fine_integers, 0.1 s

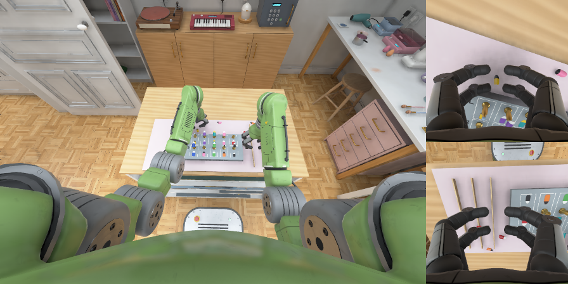R 435 -186 111, -8 0 -100, 0 100 0, 23, tips 19 -20 131, 18 19 130, -18 20 130, -18 -20 130. L 599 106 35, 11 3 -99, 28 -96 0, 20, tips 18 18 130, 18 -18 130, -18 -18 130, -18 18 130. Base. Camera 99 1 744, 48 1 -88, 2 -100 0
43464,-18611,11149,-5,-30653,0,2318,1857,-1982,13053,1842,1936,13025,-1842,1997,13027,-1842,-1954,13027,59938,10567,3510,-30899,-4353,-1841,2016,1842,1791,13049,1842,-1825,13036,-1842,-1767,13037,-1842,1776,13033,0,0,0

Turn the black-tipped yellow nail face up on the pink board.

43486,-18609,11131,-5,-30650,-2,2317,1856,-2052,13004,1842,1927,13033,-1842,2022,13039,-1842,-1943,13034,59936,10536,1029,-30926,-4218,-1821,1976,1842,1785,13050,1842,-1832,12964,-1842,-1757,13027,-1842,1786,13026,-10,-3,-1
